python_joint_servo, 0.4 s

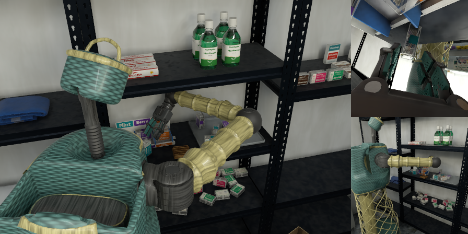R joints 87 34 86 89 -38 -92 82, 660 -27 102, -71 39 -58, -49 -87 1, 48. Torso joints 741. Base. Camera -702 -350 1046, 85 12 -52, 13 -99 -3
arm.servo_j([1.522, 0.601, 1.493, 1.551, -0.663, -1.601, 1.434])
arm.gripper.move(0.048)
torso.move(0.741)
base.move(0.000, 0.000, 0.000)

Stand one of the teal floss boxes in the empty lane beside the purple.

arm.servo_j([1.515, 0.601, 1.487, 1.560, -0.668, -1.585, 1.427])
